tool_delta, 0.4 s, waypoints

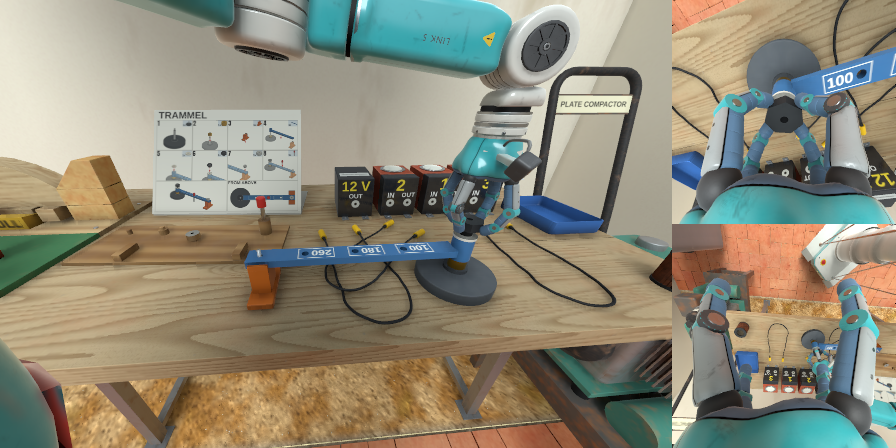R 420 -137 31, 0 100 0, -81 0 59, 126, tips 0 -73 123, 72 0 123, 0 72 123, -72 0 123. L 211 163 314, 0 100 0, -85 0 -53, 35, tips 0 24 122, 24 0 123, 0 -24 122, -24 0 123. Base. Head 36 28. Camera 278, 0 47 88, 100 0 0

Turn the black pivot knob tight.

R500500500 L500499499500500546485t500487495i480500491m500519491r520500491
